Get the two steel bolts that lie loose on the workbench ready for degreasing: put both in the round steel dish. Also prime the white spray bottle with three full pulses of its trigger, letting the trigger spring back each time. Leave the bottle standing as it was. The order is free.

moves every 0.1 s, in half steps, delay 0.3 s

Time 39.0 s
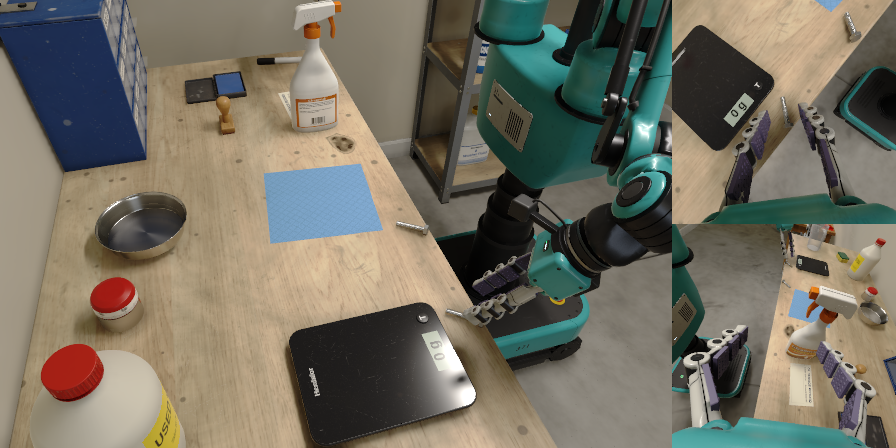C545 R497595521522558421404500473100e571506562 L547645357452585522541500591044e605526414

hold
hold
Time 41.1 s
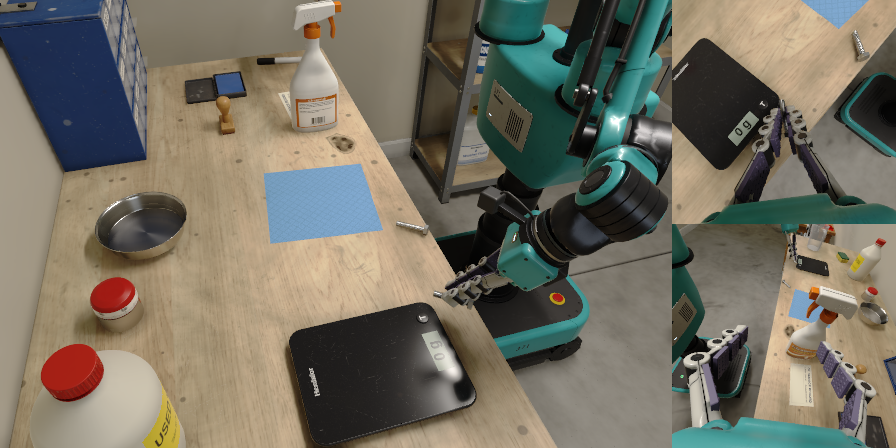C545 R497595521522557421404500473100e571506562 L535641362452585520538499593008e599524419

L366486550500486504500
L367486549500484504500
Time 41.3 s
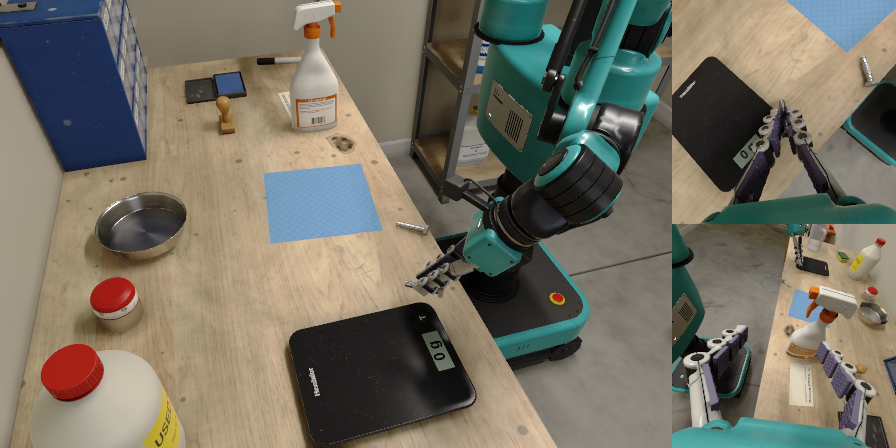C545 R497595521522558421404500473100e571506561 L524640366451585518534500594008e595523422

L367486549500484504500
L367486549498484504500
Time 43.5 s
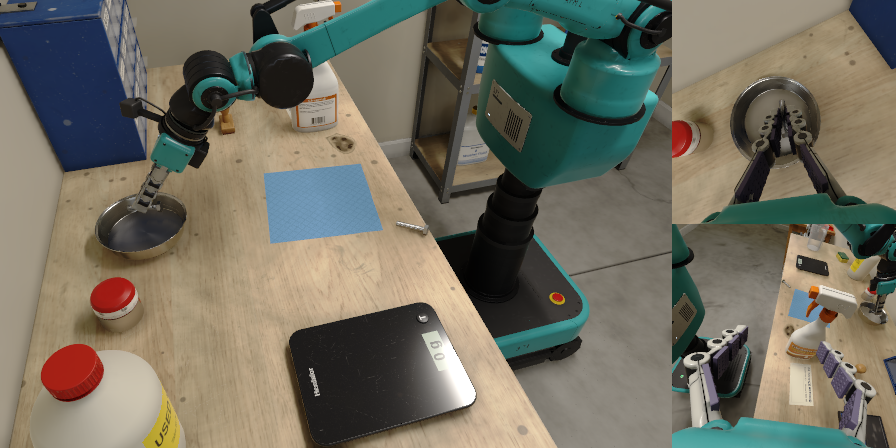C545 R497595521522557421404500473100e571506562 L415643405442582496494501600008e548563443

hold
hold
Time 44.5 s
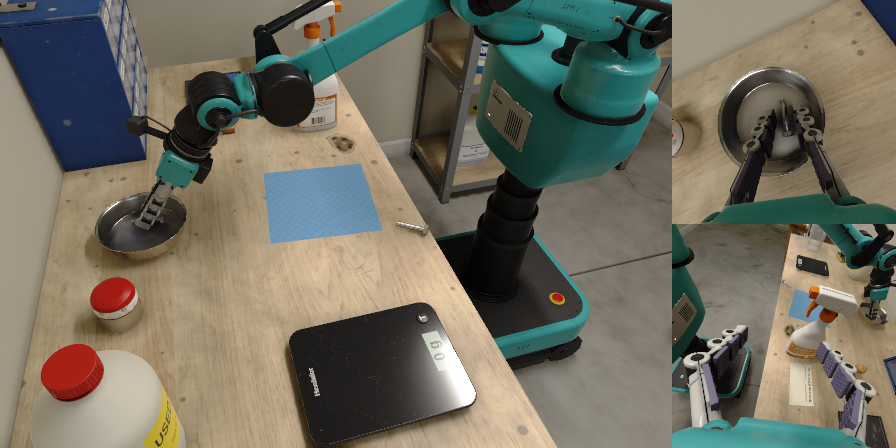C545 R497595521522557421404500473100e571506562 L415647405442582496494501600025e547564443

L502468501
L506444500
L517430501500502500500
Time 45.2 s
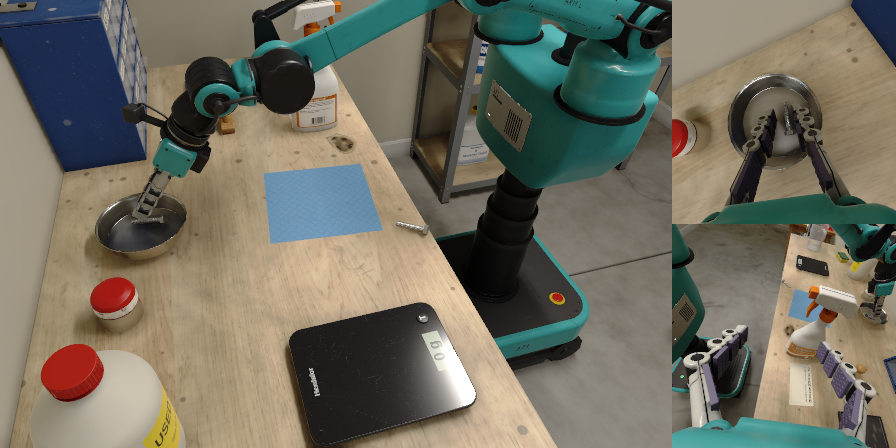C545 R497596521522557421404500473100e571506562 L417637405442582496495501600025e550556443

L636498501500514496500
L641502500500516496503
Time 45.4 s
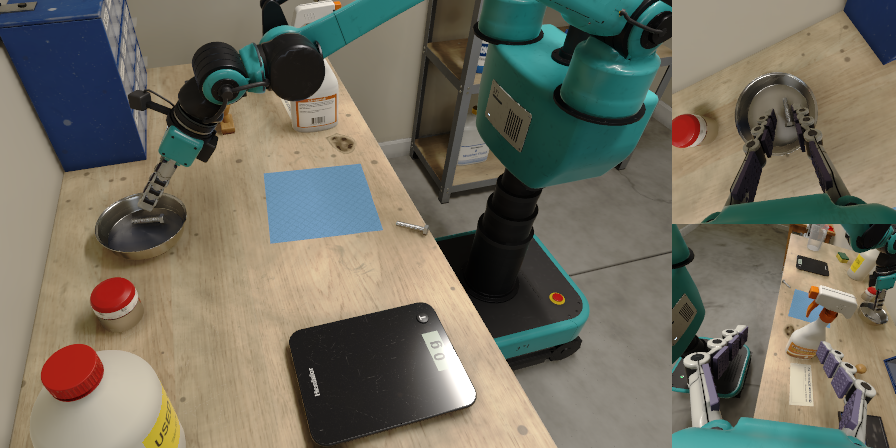C545 R497595521522557421404500473100e571506561 L425634405442582498497501600025e555547443

L643504499500516494503
L643502501502516494506
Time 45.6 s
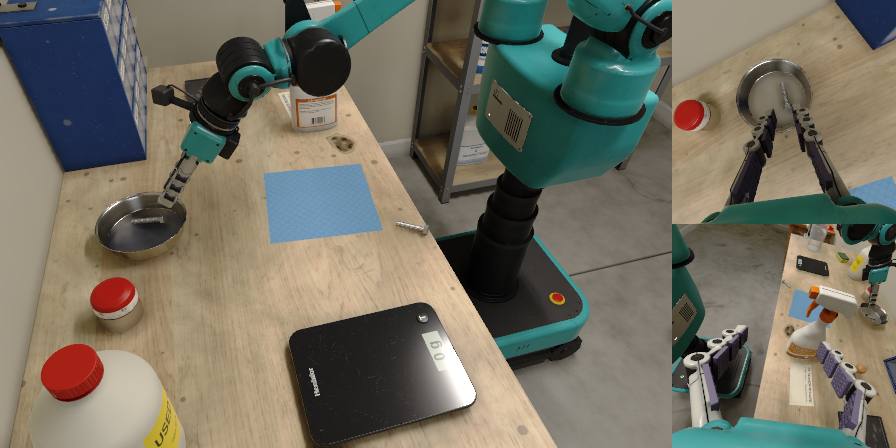C545 R497595521522557421404500473100e571506562 L433634405442582499500501600025e561538443

L643502501502516494500
L643502501500514496505
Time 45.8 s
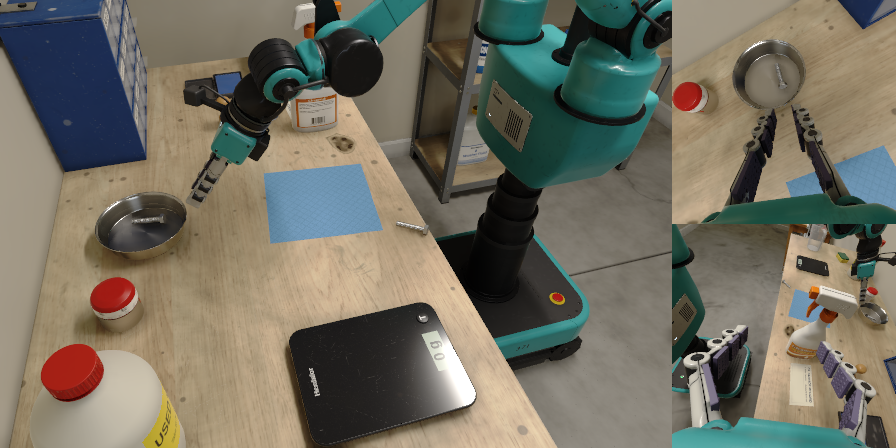C545 R497595521522557421404500473100e571506562 L445634405443582501505501600027e566532443

L643502501500514496500
L643504501500516496508
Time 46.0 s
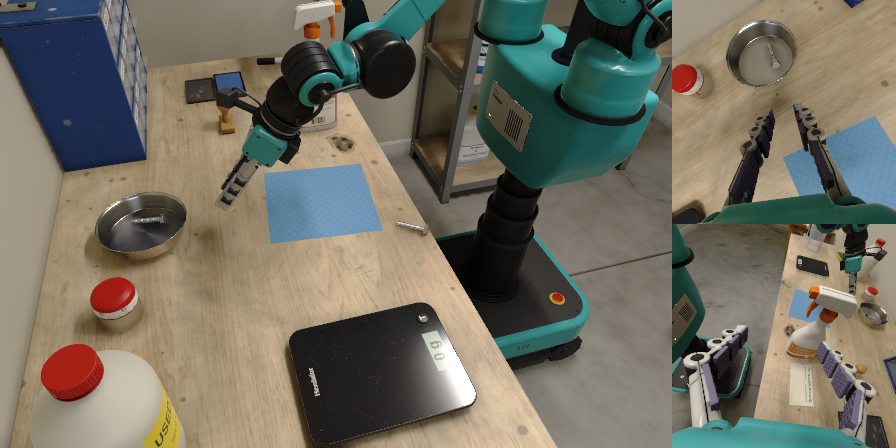C545 R497595521522557421404500473100e571506562 L460635405445583505510501599031e572526442

L643502501500516494500
L643502501500516494500
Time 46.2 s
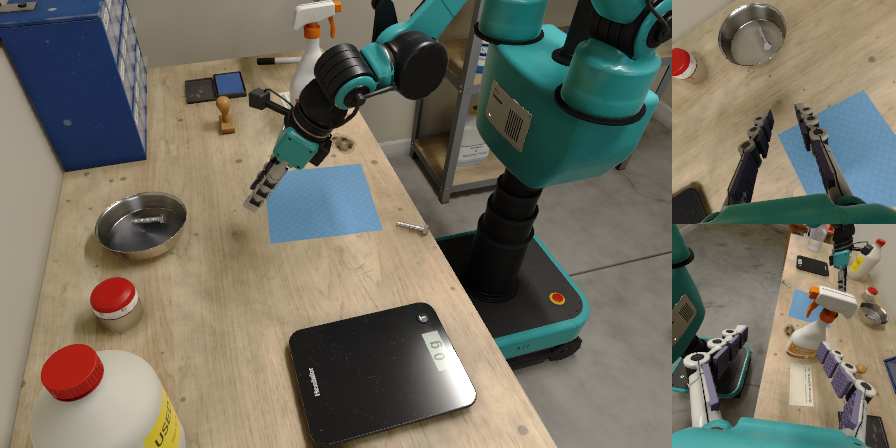C545 R497595521522557421404500473100e571506562 L472635404445583507514501599036e577522442

L643502501500514494500
L643502501500514496500
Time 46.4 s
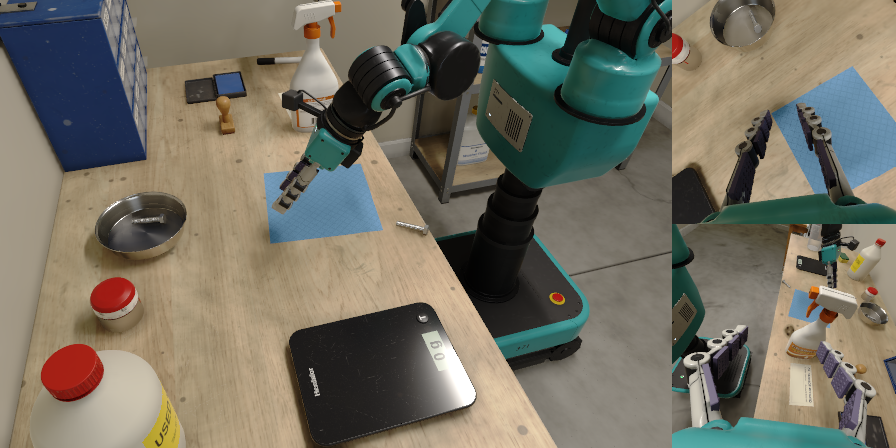C545 R497595521522557421404500473100e571506562 L481635404446584508517501598044e583518442

L643502501500516496500
L641504500500516496500
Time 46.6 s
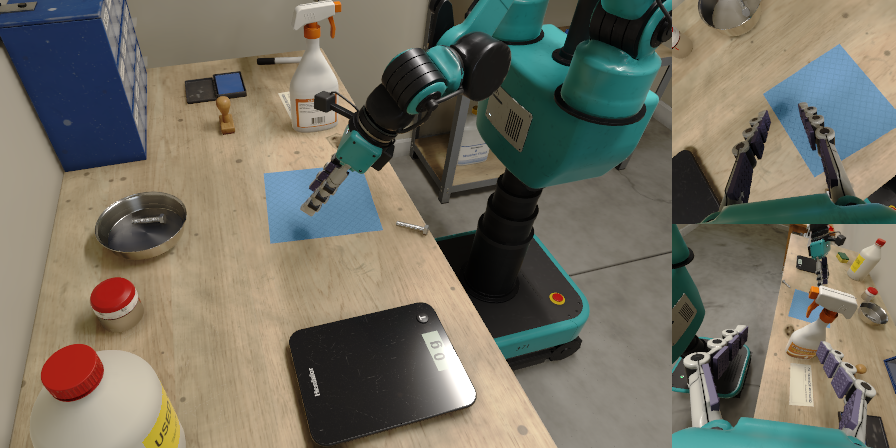C545 R497595521522557421404500473100e571506562 L493636404448585511522501598044e588515442

L637504499502514496500
L628504499502514496500
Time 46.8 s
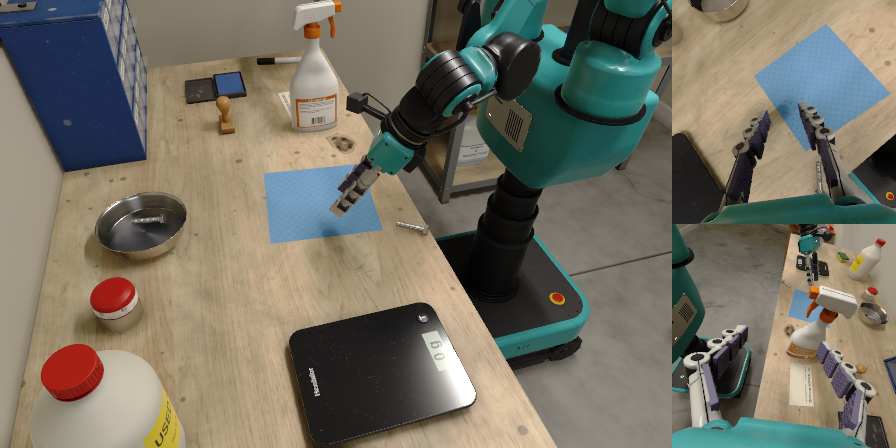C545 R497595521522557421404500473100e571506562 L505636404449585513526501597044e593513442

L604502500502510496500
L574500500500508496500
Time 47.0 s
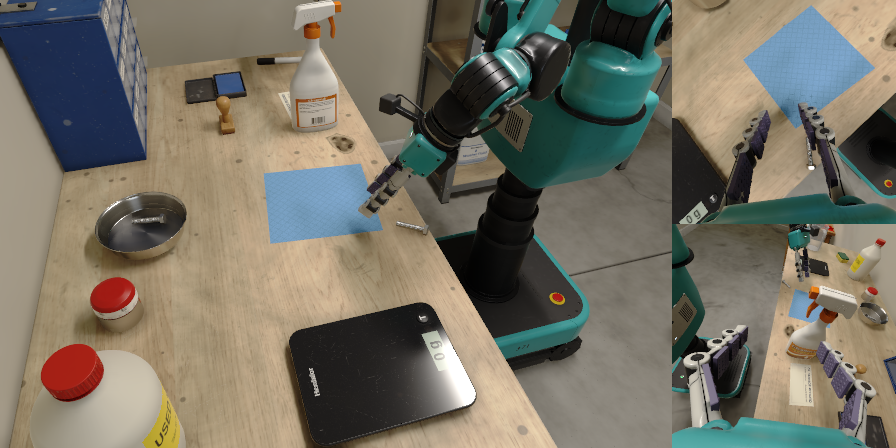C545 R497595521522557421404500473100e571506562 L517637404450585515530501595044e598511442

L541498500
hold
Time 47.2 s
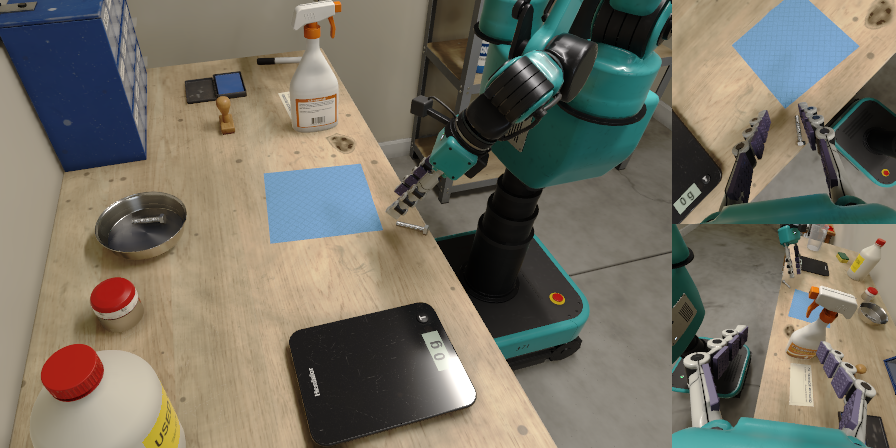C545 R497595521522557421404500473100e571506562 L528637404451586517534500594044e602510442

L506498500
hold
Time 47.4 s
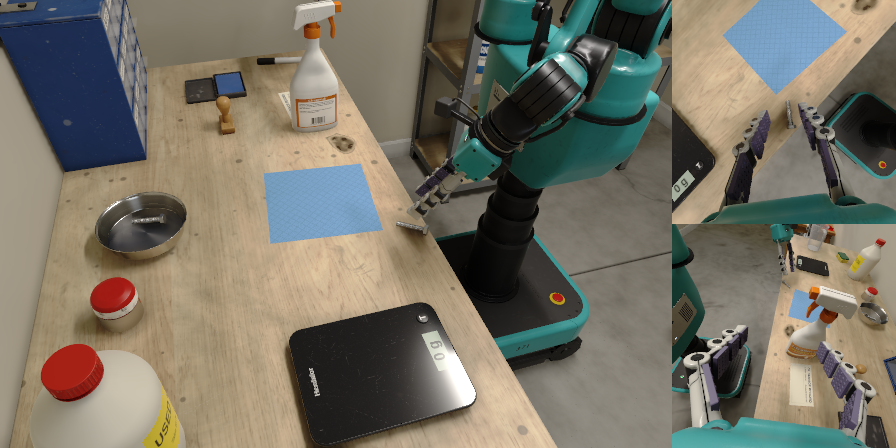C545 R497595521522557421404500473100e571506562 L534637404453586518536500593044e603509442

hold
hold
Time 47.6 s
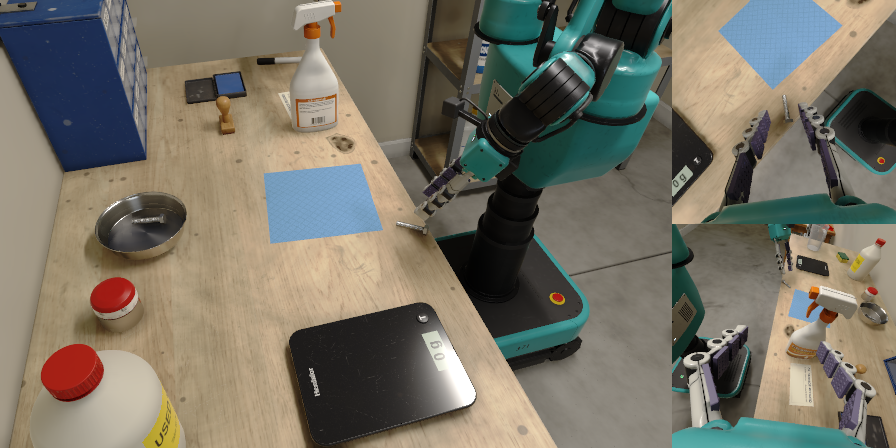C545 R497595521522557421404500473100e571506562 L535637404453586518536500593044e604509442

hold
hold
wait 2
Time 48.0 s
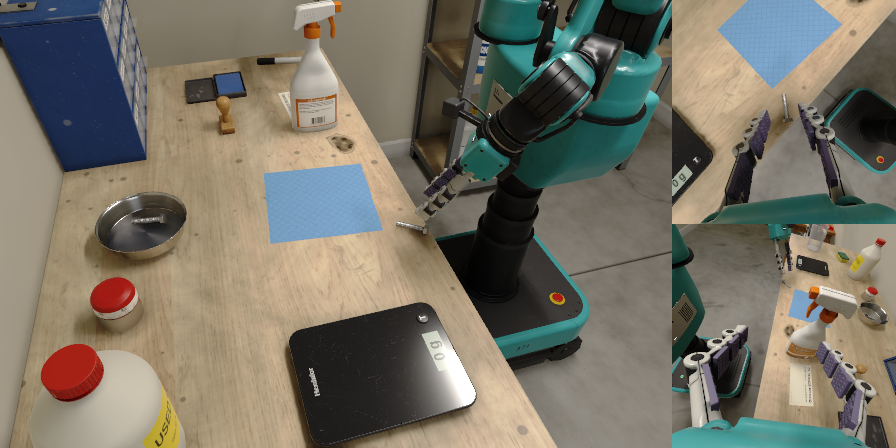C545 R497595521522557421404500473100e571506561 L535637404453587518536500593044e603509442

L497508503500504500500
L492520503500510500500
L485538505500514500500
L482550508500518500500
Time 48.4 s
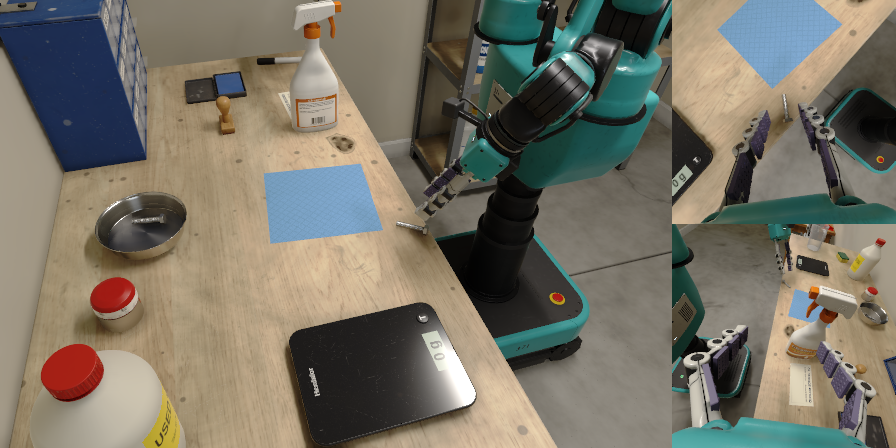C545 R497595521522557421404500473100e571506561 L535638404454587519537500593044e603509442

L482552508500514500500
L484546508
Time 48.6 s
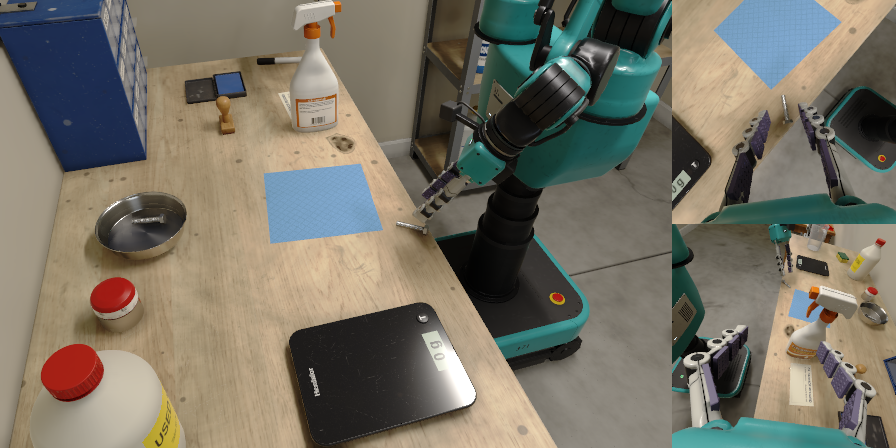C545 R497595521522557421404500473100e571506562 L534641404454587520540500592044e601511439

L488534508500504500500
L493522506
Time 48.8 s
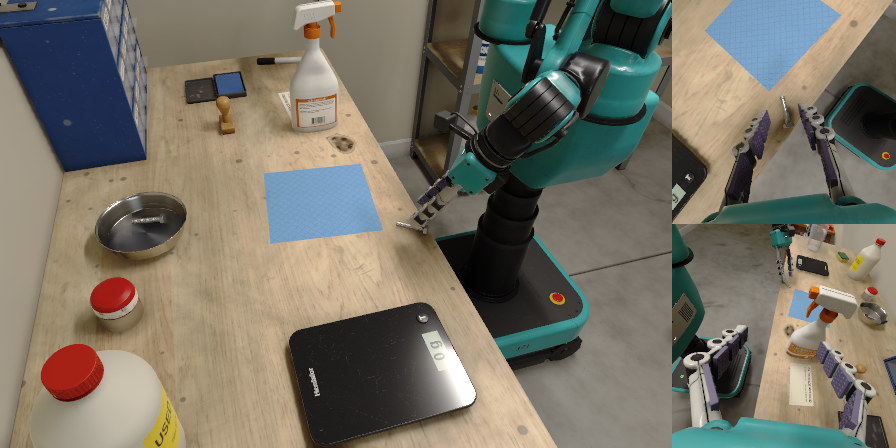C545 R497595521522557421404500473100e571506562 L532646405455587522545500590044e596515435

L497510503
hold
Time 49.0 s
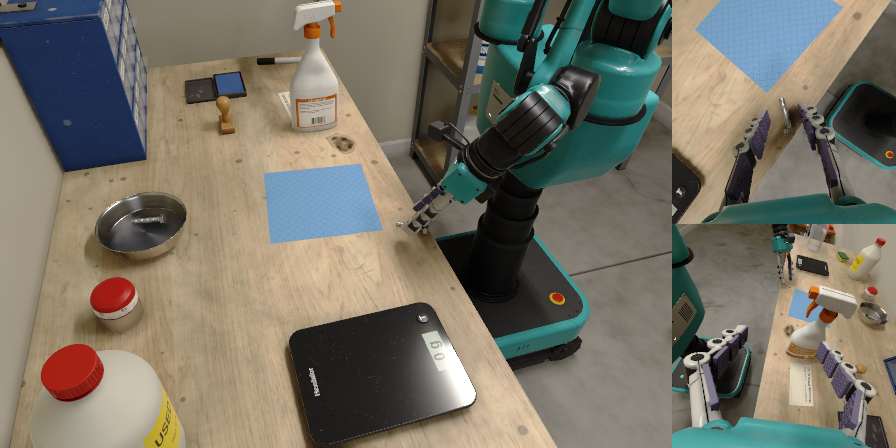C545 R497595521522557421404500473100e571506561 L530650406455587523546500589044e594517432

hold
L502498501500500500460
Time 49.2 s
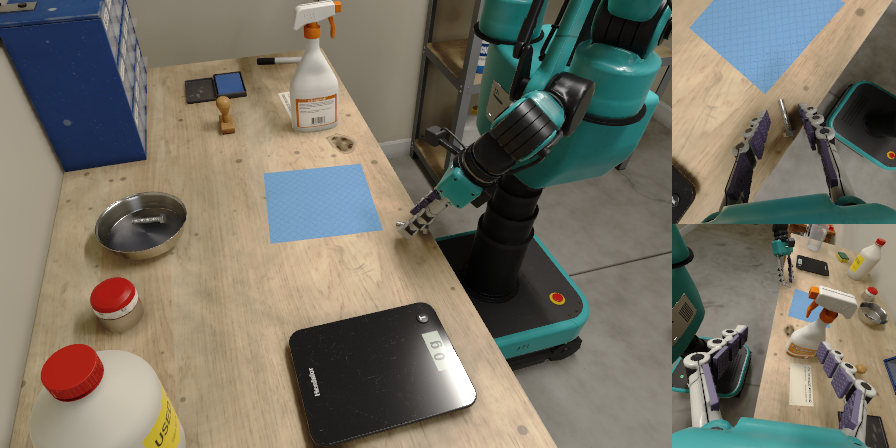C545 R497595521522557421404500473100e571506561 L530651406456587523546500589045e593518431

L502496501500500500460
L502496501500500500460
L502496501500500500460
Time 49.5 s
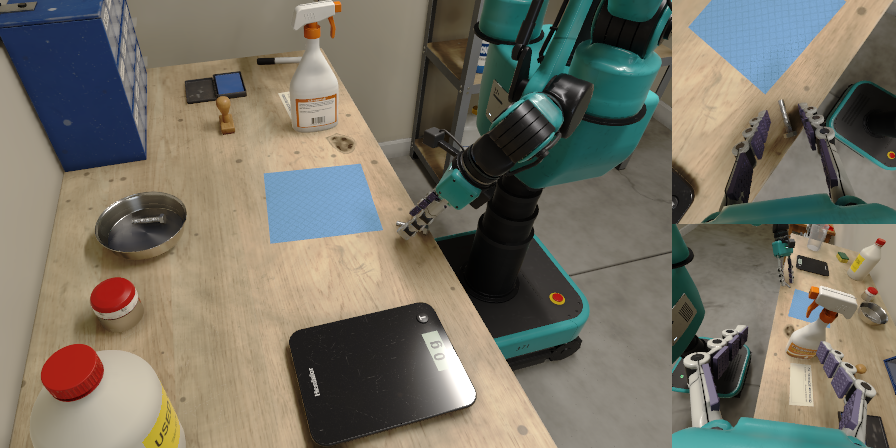C545 R497595521522557421404500473100e571506561 L530651406456587523546500589045e592518431

L502498501500500500473
L502498501
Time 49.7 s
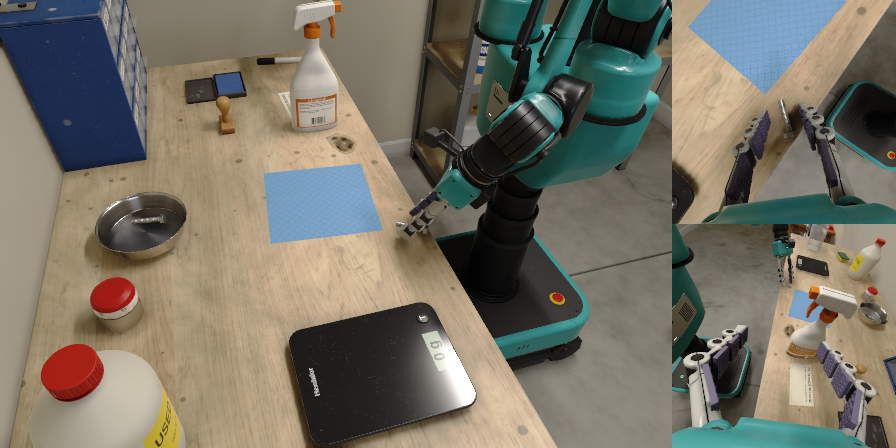C545 R497595521522557421404500473100e571506562 L530651406456587523546500589027e592518431

hold
hold
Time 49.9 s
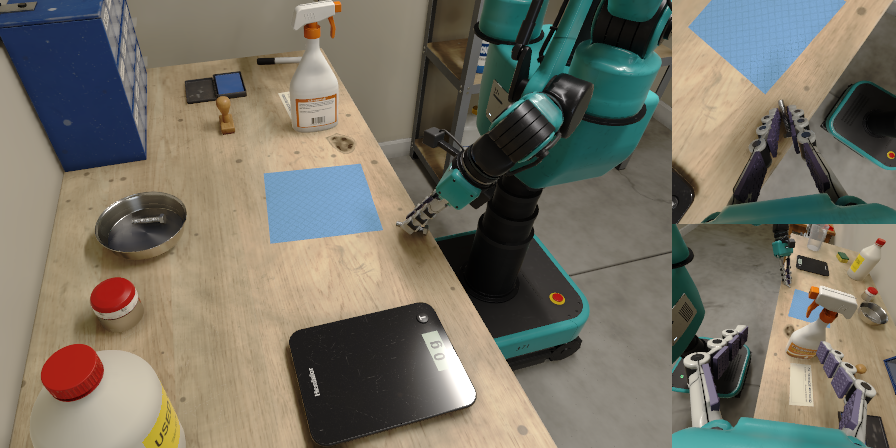C545 R497595521522557421404500473100e571506562 L530651406456587523546500589008e592518431

L504488500
L504476500
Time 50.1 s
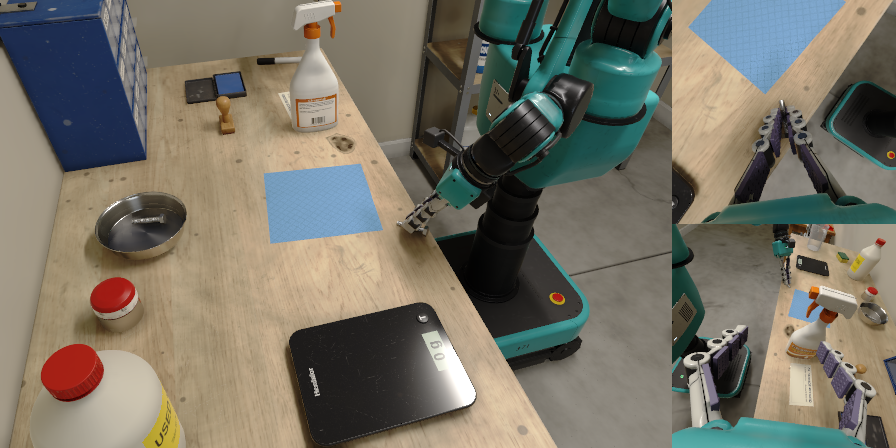C545 R497595521522557421404500473100e571506562 L530651406456587523546500589008e592518431

L497458497499498502500
L481448494499496502500
L447450491501492503500
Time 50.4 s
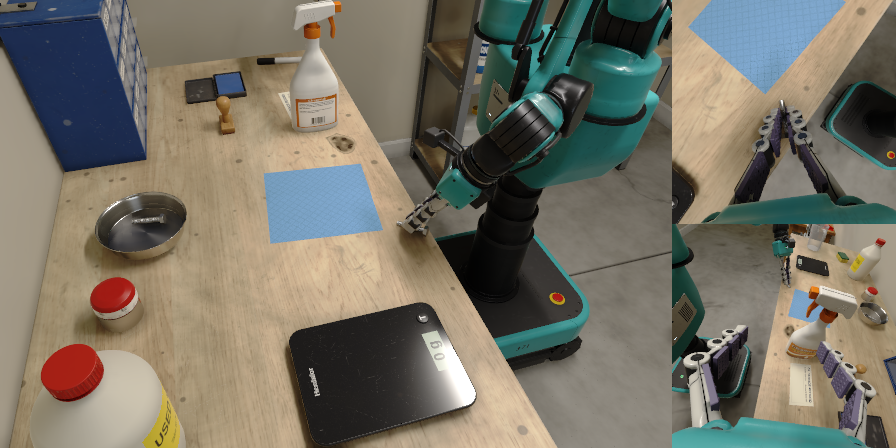C545 R497595521522557421404500473100e571506562 L530650406456587523546500589008e593517432

L416462489500488504500
L388474488500484504500
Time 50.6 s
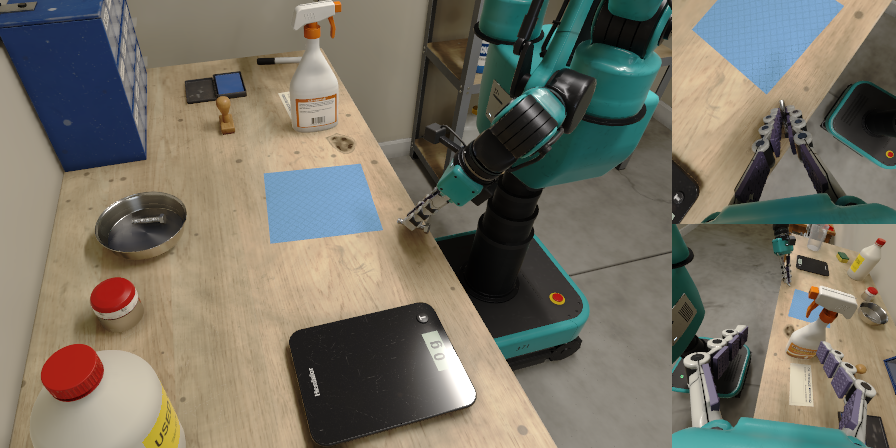C545 R497595521522557421404500473100e571506561 L529646405455587523545500589008e595515435

L375480487500482506500
L368482488500482506500
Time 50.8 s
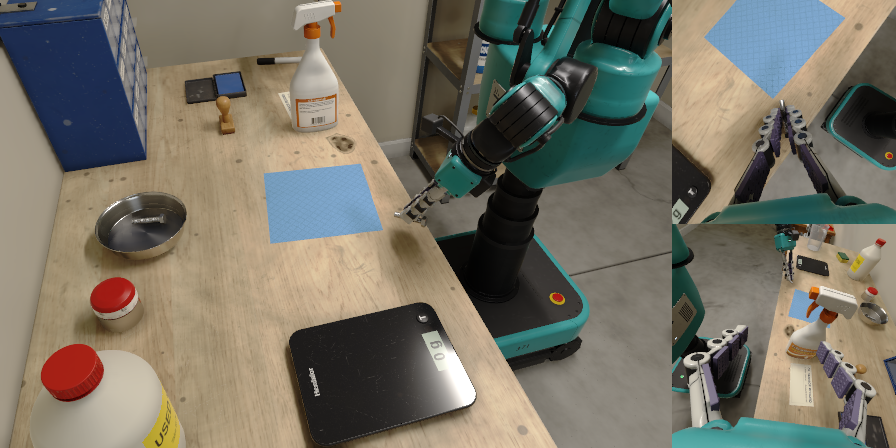C545 R497595521522557421404500473100e571506562 L525643404455586522544500590008e595514437

L366484488501482507500
L366484488501482507500
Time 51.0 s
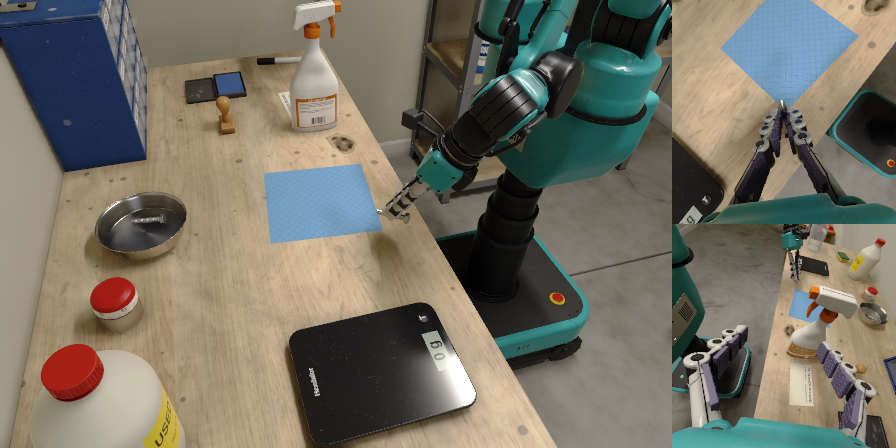C545 R497595521522557421404500473100e571506562 L515641403453586520539500592008e591516438

L365486487501482507500
L365486487500482506500
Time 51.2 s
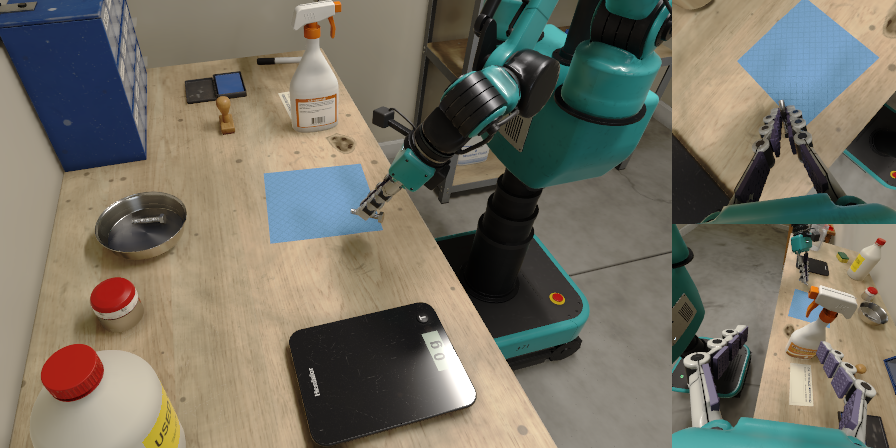C545 R497595521522557421404500473100e571506561 L501639402451585517534500594008e587518438

L364484489500482506500
L366484490499480508500
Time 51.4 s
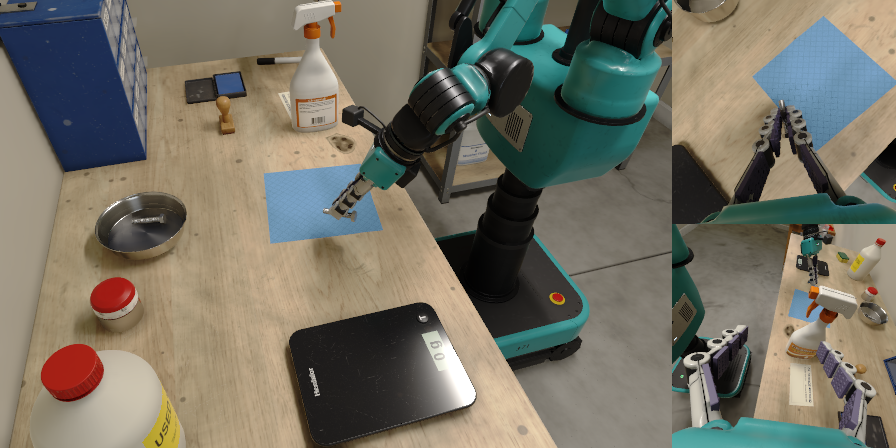C545 R497595521522557421404500473100e571506561 L492639401449585516530500595008e583520438

L366484488499480508500
L366484488499480508500
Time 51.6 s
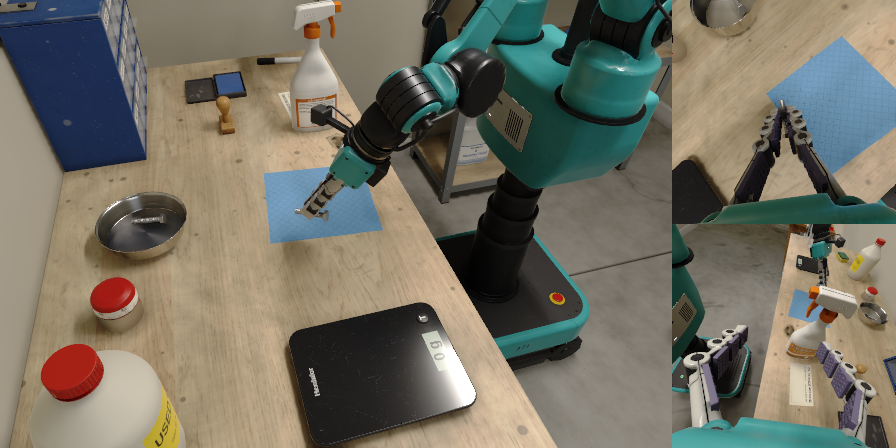C545 R497595521522557421404500473100e571506561 L477638400447584513524500597008e578524438

L366484488500482506500
L366486488501482507500
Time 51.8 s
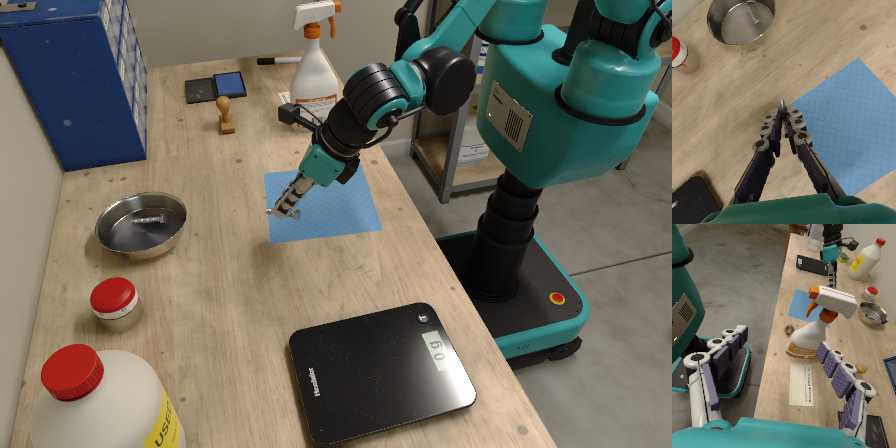C545 R497595521522557421404500473100e571506561 L466636399445583510518501598008e573527438

L367486486501482507500
L366486488500482506500
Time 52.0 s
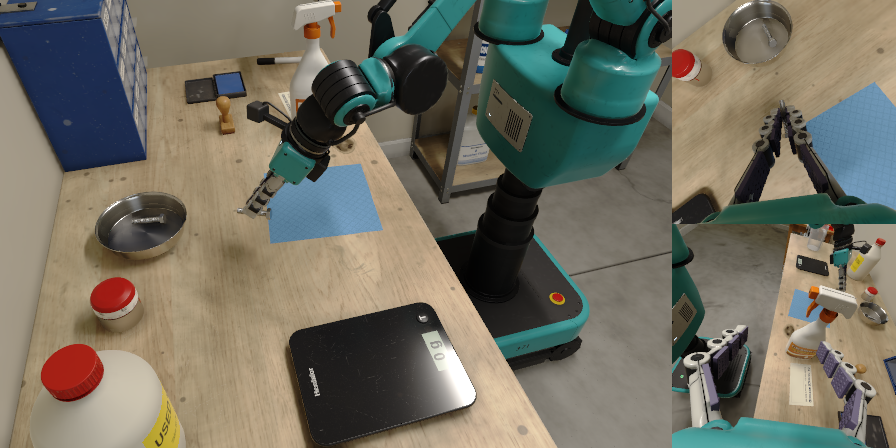C545 R497595521522557421404500473100e571506561 L457636398444582507514501599008e568532438

L367486486500482506500
L373490488499482508500
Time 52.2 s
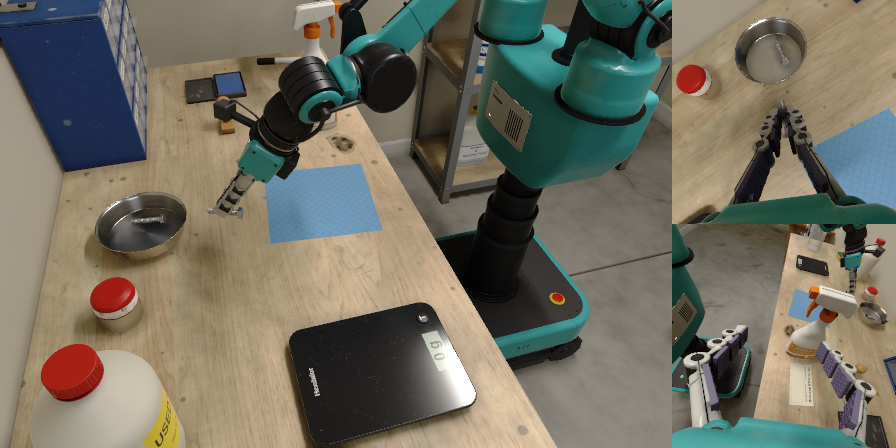C545 R497595521522557421404500473100e571506561 L445635397443582505509500600008e563538438

L384496488499482508500
L412516492500486506500
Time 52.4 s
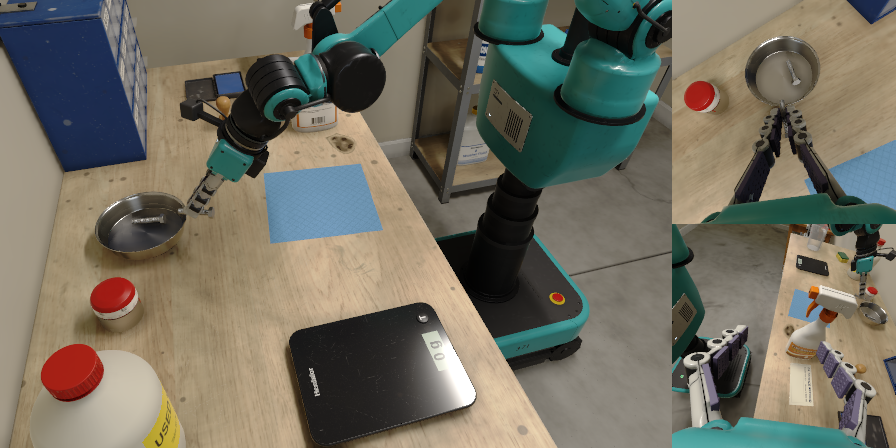C545 R497595521522557421404500473100e571506561 L434634396442581502504500600008e558545438

L442536493
L471554497498496504500
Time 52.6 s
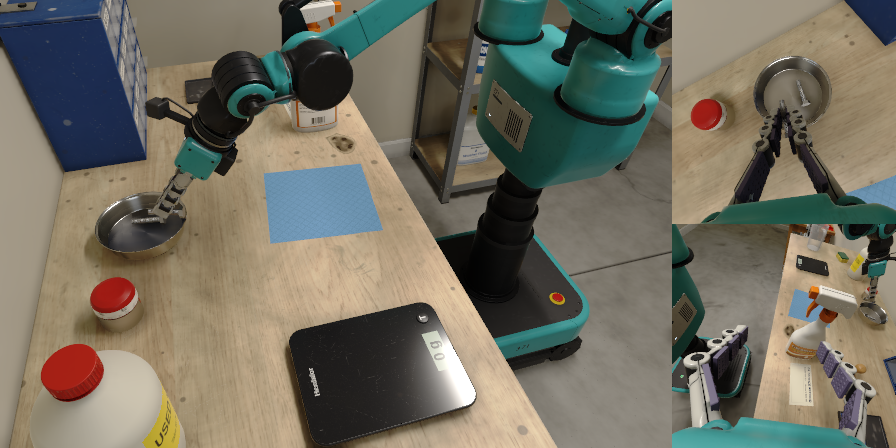C545 R497595521522557421404500473100e571506561 L423633395440580499499500600008e553555438

L489562500
L500554500
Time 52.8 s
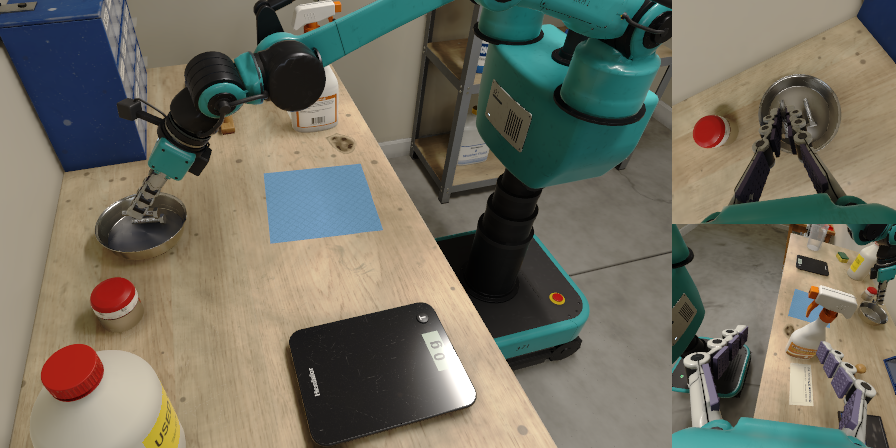C545 R497596521522557421404500473100e571506561 L414636394439580497495500600008e549564438

L502538501500500500517
L504520500
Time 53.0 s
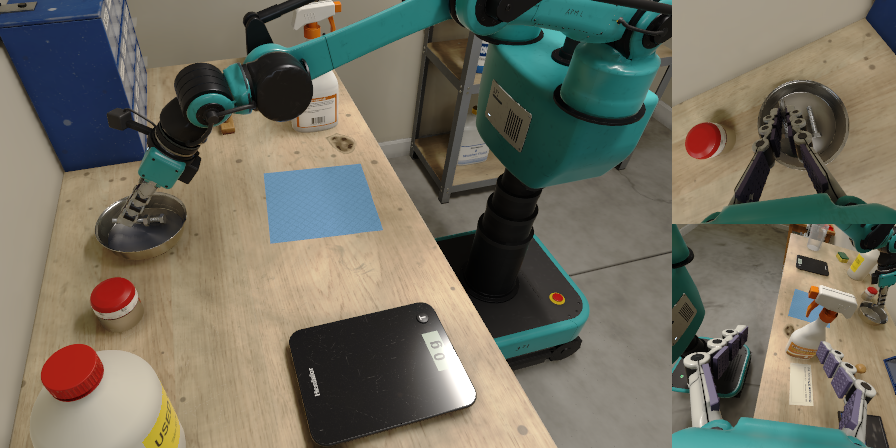C545 R497595521522557421404500473100e571506561 L412640394439579496494500600008e548569438

hold
hold
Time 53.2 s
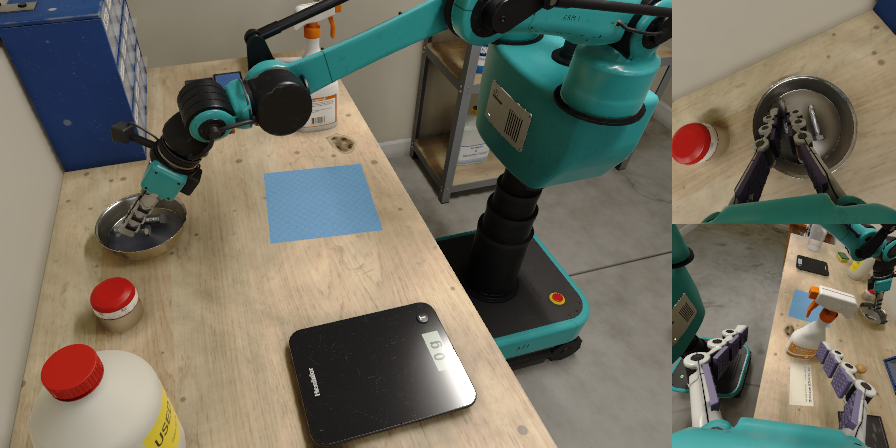C545 R497595521522557421404500473100e571506561 L412646394438579496494500600011e547571438

L502496501
hold
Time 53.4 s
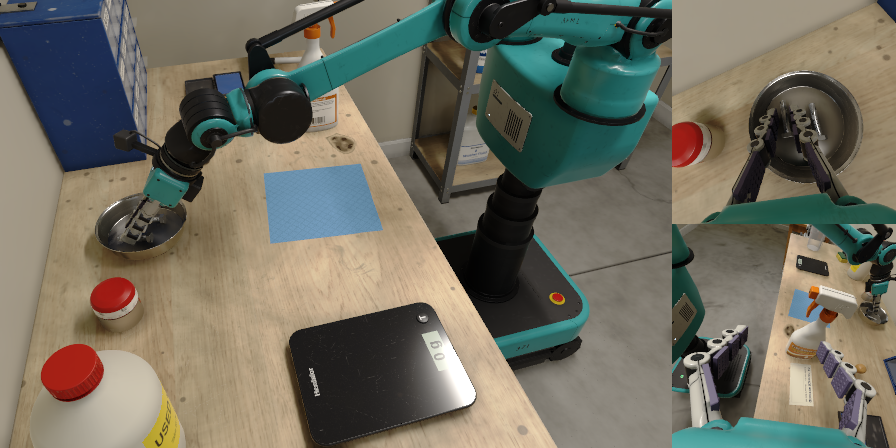C545 R497595521522557421404500473100e571506562 L412647394439579496494500600025e547572438

hold
hold
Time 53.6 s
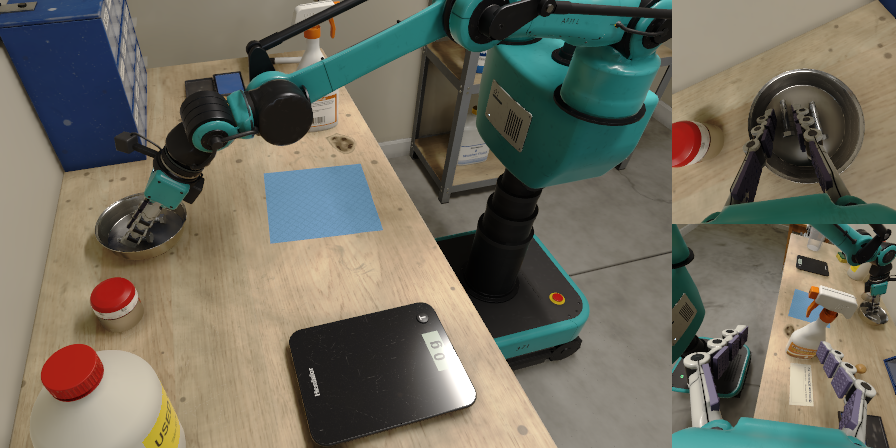C545 R497595521522557421404500473100e571506561 L412647394439579496494500600025e547572438

L504484502
L504468502
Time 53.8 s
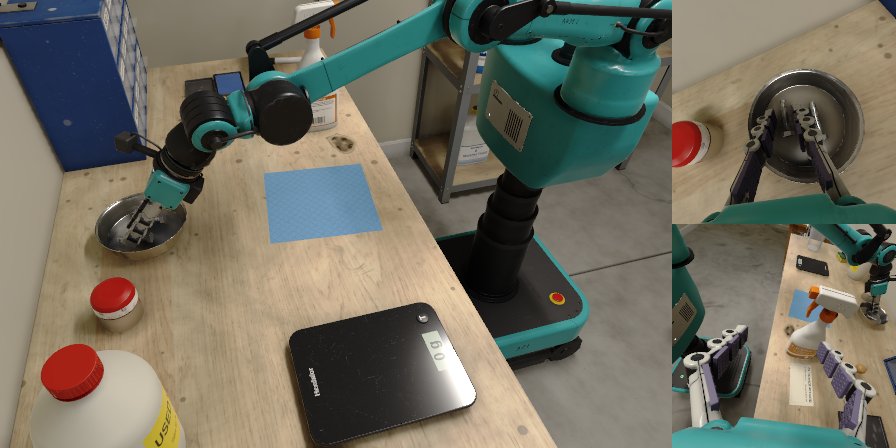C545 R497595521522557421404500473100e571506562 L412647394439579496494500600025e547573438

L507442503
L514422504500500500511
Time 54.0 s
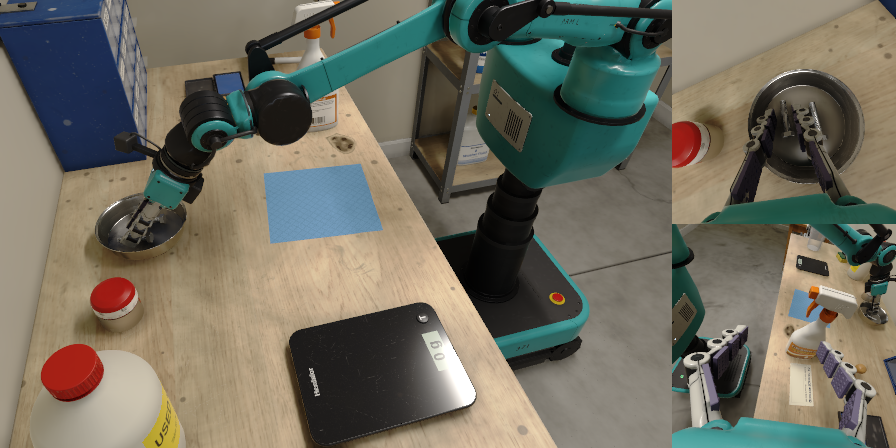C545 R497595521522557421404500473100e571506562 L412646394439579496494500600025e547572438

L534410512
L554410520500500500534
